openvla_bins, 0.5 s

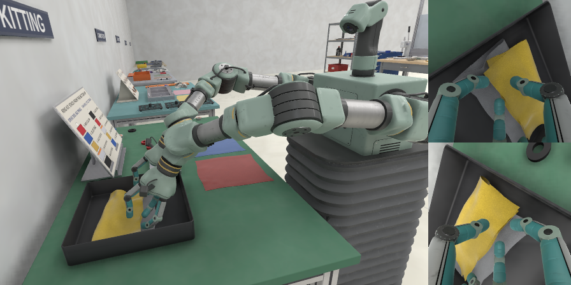R -225 141 843, -50 84 20, 84 41 36, 38, tips 0 -27 146, 23 13 146, -23 13 146. L -197 199 693, -50 84 20, -84 -41 -37, 37, tips 0 27 147, 23 -13 146, -23 -13 146. Base. Camera 481, -5 -93 -37

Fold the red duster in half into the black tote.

135 96 118 131 132 118 67 128 128 128 128 128 128 128 128 128 138 96 118 131 132 118 67 128 128 128 128 128 128 128 128 128 128 128 128
